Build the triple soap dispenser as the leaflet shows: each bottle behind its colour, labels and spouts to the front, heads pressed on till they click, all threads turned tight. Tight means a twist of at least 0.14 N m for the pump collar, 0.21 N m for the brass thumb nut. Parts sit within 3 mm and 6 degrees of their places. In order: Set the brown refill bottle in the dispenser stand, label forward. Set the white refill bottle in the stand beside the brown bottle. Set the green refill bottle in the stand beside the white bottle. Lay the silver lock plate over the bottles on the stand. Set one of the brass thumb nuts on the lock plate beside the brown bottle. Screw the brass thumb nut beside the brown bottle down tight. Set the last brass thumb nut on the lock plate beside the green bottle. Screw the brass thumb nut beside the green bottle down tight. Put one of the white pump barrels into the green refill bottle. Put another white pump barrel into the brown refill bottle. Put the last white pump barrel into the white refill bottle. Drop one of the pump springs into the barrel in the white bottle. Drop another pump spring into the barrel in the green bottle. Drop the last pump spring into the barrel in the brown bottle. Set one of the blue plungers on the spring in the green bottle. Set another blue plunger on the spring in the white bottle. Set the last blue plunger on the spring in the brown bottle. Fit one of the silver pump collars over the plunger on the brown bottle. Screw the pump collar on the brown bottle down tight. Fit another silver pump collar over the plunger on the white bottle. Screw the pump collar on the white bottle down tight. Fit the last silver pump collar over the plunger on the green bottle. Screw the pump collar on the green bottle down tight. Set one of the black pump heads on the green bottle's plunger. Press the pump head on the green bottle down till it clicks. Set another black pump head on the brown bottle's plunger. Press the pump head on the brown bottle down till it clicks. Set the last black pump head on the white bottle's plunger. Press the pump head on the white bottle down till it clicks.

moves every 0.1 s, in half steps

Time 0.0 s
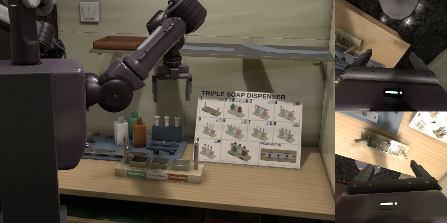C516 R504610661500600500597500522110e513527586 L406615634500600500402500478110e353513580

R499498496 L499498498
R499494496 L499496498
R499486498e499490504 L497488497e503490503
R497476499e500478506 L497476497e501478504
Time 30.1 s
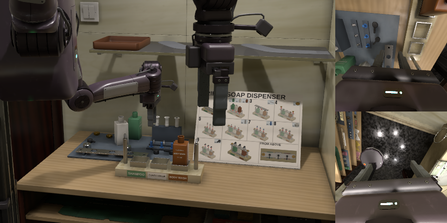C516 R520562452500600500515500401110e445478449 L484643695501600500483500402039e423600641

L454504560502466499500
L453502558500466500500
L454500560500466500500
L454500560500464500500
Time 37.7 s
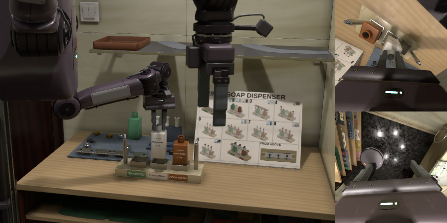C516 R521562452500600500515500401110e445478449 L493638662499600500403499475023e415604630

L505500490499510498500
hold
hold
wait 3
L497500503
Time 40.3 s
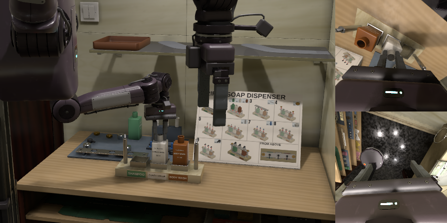C516 R521562452500600500515500401110e445478449 L494647661500600500402500479023e416605625

hold
hold
hold
hold
L498482501
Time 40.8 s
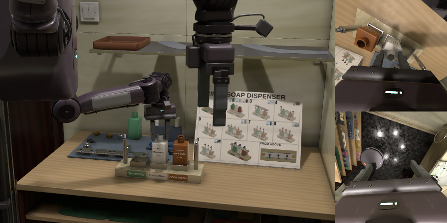C516 R521562452500600500515500401110e445478449 L494647661500600500402500479039e416605625

L499466503
L498466507
L500472517
L500482536
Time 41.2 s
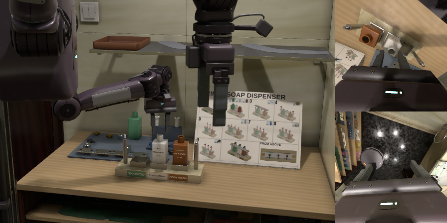C516 R520562452500600500515500401110e445478449 L494640663500600500402500479039e416604629

L501492555
L504502569
L503508573
L501508561
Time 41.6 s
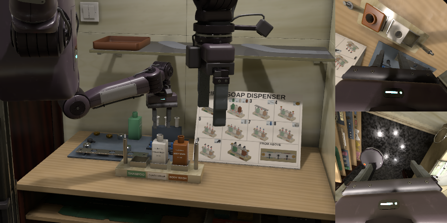C516 R521562452500600500515500401110e445478449 L495640677500600499402500479039e423603631

L499506543
L499502522
hold
hold
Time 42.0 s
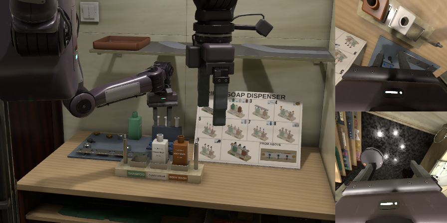C516 R520562452500600500515500401110e445479449 L495641682500600500402500480039e426603632

hold
L498500501
hold
R496502501 L498504501
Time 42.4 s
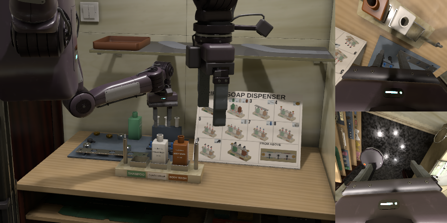C516 R521562452500600500515500401110e445479449 L495641682500600500402500479039e425603632

R496514501e505514502 L498514501e503514503
R496528501e505532502 L498530501e503532503
R498542501e506542500 L497542499e503542501
R498550501e508546497 L498550501e505542496
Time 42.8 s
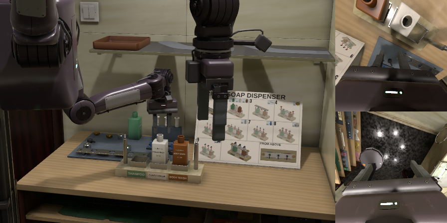C516 R521570452500600500515500401110e445485449 L495649682500600500402500479039e425609632

R497548499e506544498 L498548501e505540496
R496538499e504538501 L498540501e503538501
R496534501e505536502 L498536501e503538503
R496536501e505538502 L496538501e503538501
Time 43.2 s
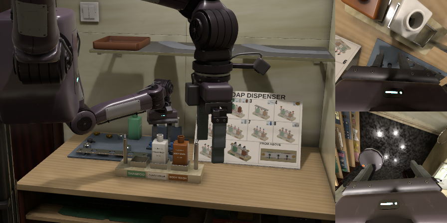C516 R520579452500600500515500401110e445494448 L495659682500600500402500479039e426618631

R496536501e505538502 L498536501e503538501
R498532501e503536503 L498532501e503538503
R498522501e503532508 L498522501e501536508
Le502518506
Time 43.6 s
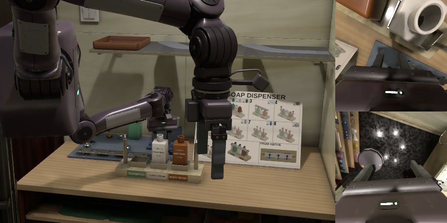C516 R521586452499600500515500401110e445502449 L495665682500600500402500479039e425626632

hold
hold
L497502499
hold
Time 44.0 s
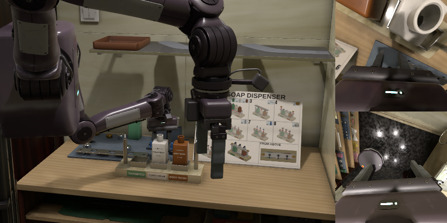C516 R520585452500600500515500401110e445502449 L495665682500600500402500479039e425627632

L497500503500498500500
L490494521500492500500
L483488540500484500500
L473484561500476500500
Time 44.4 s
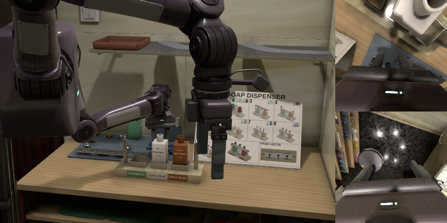C516 R521585452500600500515500401110e445502449 L493663689500600500404500471039e426626634

L466480576500470500500
L465476583500466500500
L463474586500464500500
L463474586500464500500
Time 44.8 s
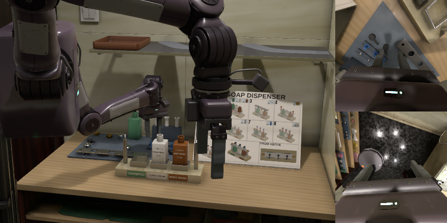C516 R520585452500600500515500401110e445502449 L485658707500600500415500447039e428622643

L463474586500466500500
L462474588500466500500
L463476586502466499500
L463476586502466499500
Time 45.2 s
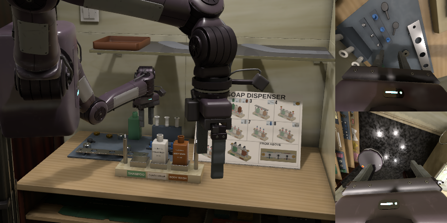C516 R520585453500600500515500401110e445502449 L477653727500600499433500426039e432616653

L461474587500464500500
L463474586500464500500
L463476586503466501500
R497500499 L464478581503468501500
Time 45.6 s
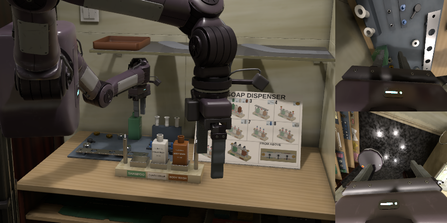C516 R520585453500600500515500401110e445502449 L469648747500600499455499411039e437604665

L469482573502470499500
L476486556502476499500
L482490538502484499500
L492494518
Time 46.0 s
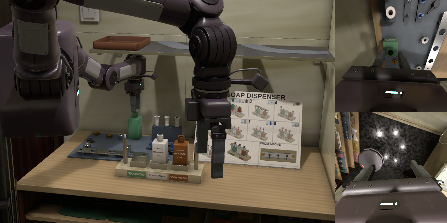C516 R520585453500600500515500401110e445502449 L464646758501600499470500404039e440590674

hold
hold
hold
hold
hold
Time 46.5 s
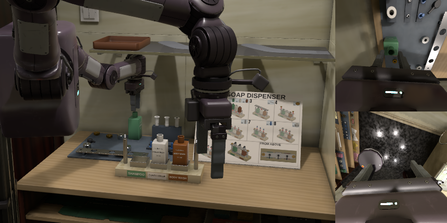C516 R520585453500600500515500401110e445502449 L464646758500600500470500405039e440590674

L498496494
hold
hold
hold
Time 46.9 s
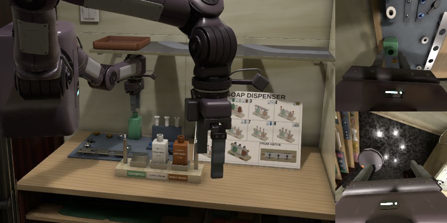C516 R520585453500600500515500401110e445502449 L464645758501600500470500405039e440591673

L497514497
L497530499
L497536499
L496532501
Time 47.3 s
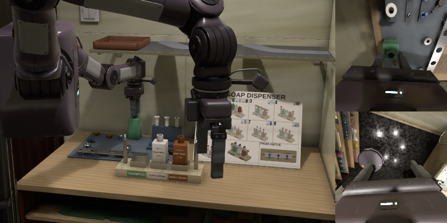C516 R520585453500600500515500401110e445502449 L464652758500600500470500405039e440590673

L497520499500500500500
hold
hold
L497496497500500500480
hold
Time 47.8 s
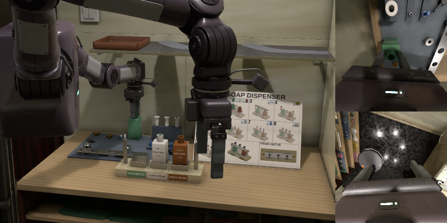C516 R520585453500600500515500401110e445502449 L464654758500600499470500405039e441590674

hold
hold
hold
hold
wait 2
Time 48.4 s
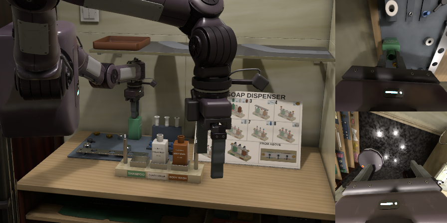C516 R520585453500600500515500401110e445502449 L464654758500600499470500405023e441590674

L498482490502502499500
L499466479502504499500
L502462454504508499500
L505466428505512496500
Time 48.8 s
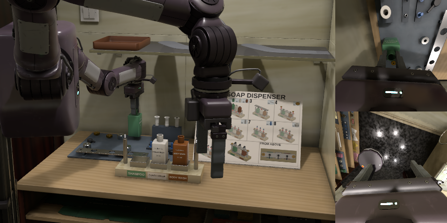C516 R520585453500600500515500401110e445502449 L464648753501600502467502406023e438598669

L508476405506518493500
L508482395506520493500
L508488393506520493500
L508490393506520493500
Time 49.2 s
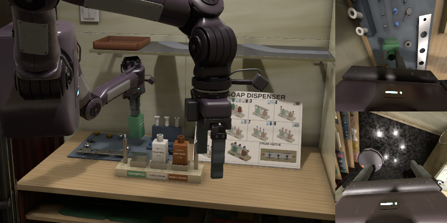C516 R520585453500600500515500401110e445502449 L467644732507600507454510412023e425615657

L509492392507520495500
L508492395507520495500e451540437
L506492395507520495500
L508490395507520495500
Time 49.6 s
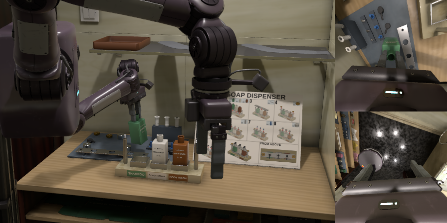C516 R520586453500600500515500401110e445502449 L469643708512599512442517421023e412623643

L508488395508520497500
L506490395506520498500
L506490395504520499500
L506490395504520499500
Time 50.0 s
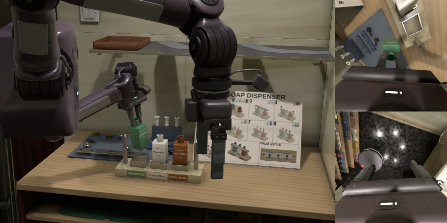C516 R520586452500600500515500401110e445502449 L471640684516598515431522431023e399625634

L505490396503520501500
L504494394501520504500
L502500395499520504500e461480516
L502504395498522505500
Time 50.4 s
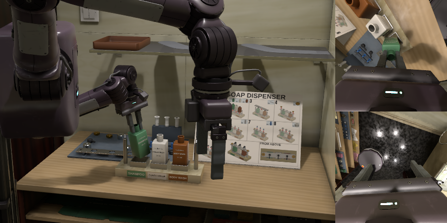C516 R520586452500600500515500401110e446502449 L472639660516598514420521443023e388621635

L500512396496522508500
L500520396495522508500
L500526396493522509500
L500530396493524509500
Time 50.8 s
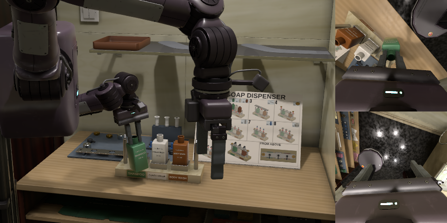C516 R520586452500600500515500401110e446502449 L472643637511599508411514457023e385619639

L499532398493524509500
L500536400493524509500
L501544404494524507500
L502554412494522507500
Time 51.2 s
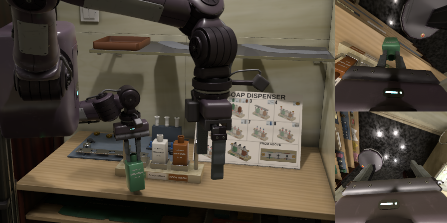C516 R521586452500600500515500401110e446502449 L473651614505600501404506474023e389620639

L503566427496520508500
L505570443500518506500
L505560460499514504500
L504544475499510503500
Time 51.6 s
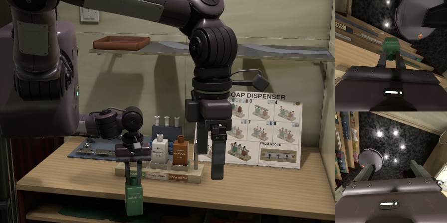C516 R521586452500600500515500401110e446502449 L474665600500600500401500487023e393623634

L500524489
hold
hold
hold
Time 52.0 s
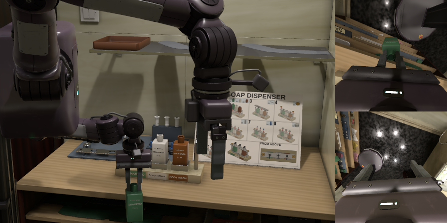C516 R520586452500600500515500401110e445502449 L474668599500600499401500489023e393624632

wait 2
L499500503
L499500504
hold
L497500503
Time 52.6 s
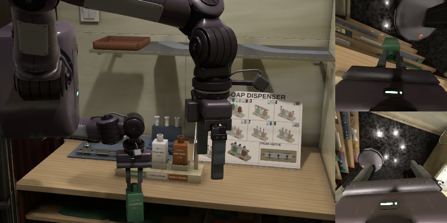C516 R520586452500600500515500401110e446502449 L474668599500600499401500489023e393624632

hold
hold
R496496501 L498496501
R496486501e503488501 L498486501e506490504
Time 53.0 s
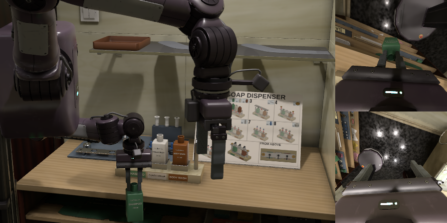C516 R520585452500600500515500401110e445502449 L474668599500600500401500489023e393624632

R497472503e504474501 L498474501e505474502
R497462503e504462501 L499462503e502462499
R496454501e503456503 L498452501e503460501
R498446501e502454506 L498446501e506460504
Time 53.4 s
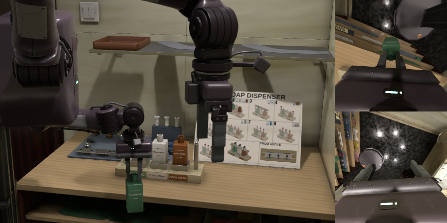C516 R520576452500600500515500401110e445495449 L474658599500600499401500489023e393616633

R496450501e503458503 L498454501e505460502
R497458503e504460501 L499460503e502460499
R499460503e504460501 L499460503e499460498
R497456503e503460501 L498458501e502460499
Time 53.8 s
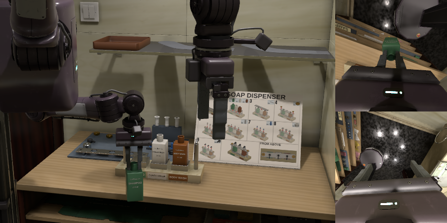C516 R521566452500600500515500401110e445485449 L474649599500600499401500489023e394607633

R496456501e503460501 L496458501e502460499
R496460501e504460501 L497460503e499460498
R497458503e504460501 L496460501e502460499
R497458503e504460501 L498460501e502460499
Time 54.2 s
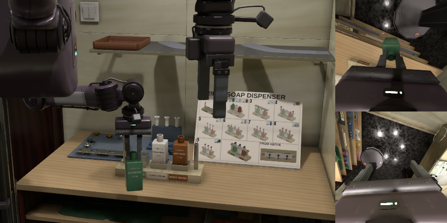C516 R520557452500600500515500401110e445476449 L474640599500600499401500489023e393598633

R496458501e503460501 L499460503e502460499
R496464501e504462499 L499464503e501462496
R497476503e505470496 L498476501e497466492
Le498482494
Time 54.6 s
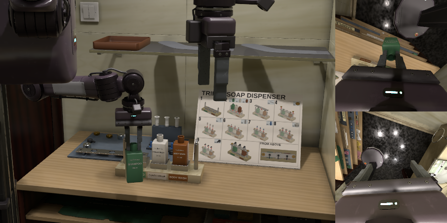C516 R520551452500600500515500401110e445468449 L474634599500600500401500489023e393589632

hold
hold
hold
hold
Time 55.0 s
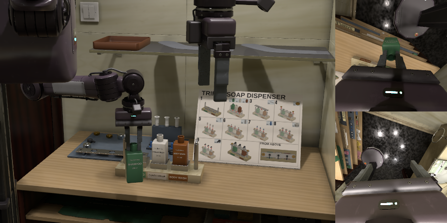C516 R521551452500600500515500401110e445468449 L474634599500600500401500489023e393589632

R496496501 L497482503
L496468501
L498478501
hold
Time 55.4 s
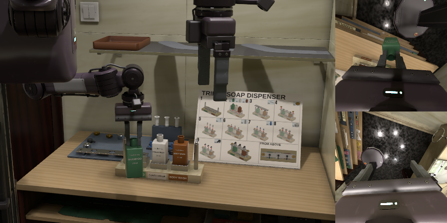C516 R520551452500600500515500401110e445468449 L474630599500600500401500489023e394589634

L496498501
hold
B499500500
B491497500
B478492500
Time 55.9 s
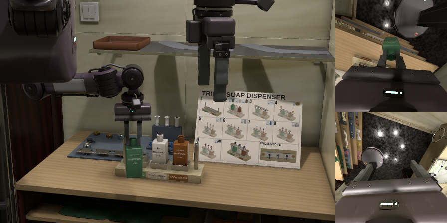C516 R520551452499600500515500401110e444468448 L473630599499600499401499489023e393589634

B464487500
B455484500
L487494494 B453484499
B458486499
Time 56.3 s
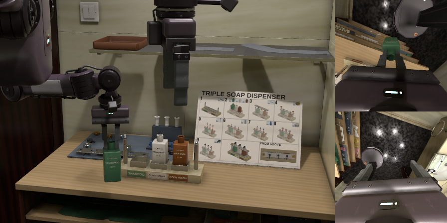C516 R501550442500600500515500401110e426468439 L455629589500600500401500489023e375588625

B470490500
B486495501
hold
hold
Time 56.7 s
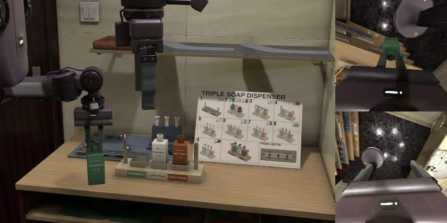C516 R493551438500600500515500401110e420467435 L447629585500600500401500489023e368589620

hold
hold
hold
hold
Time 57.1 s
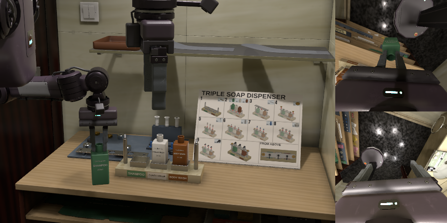C516 R495551439500600500515500401110e419468435 L449629586500600499401500489023e368589621

hold
hold
hold
L506502521500502500500
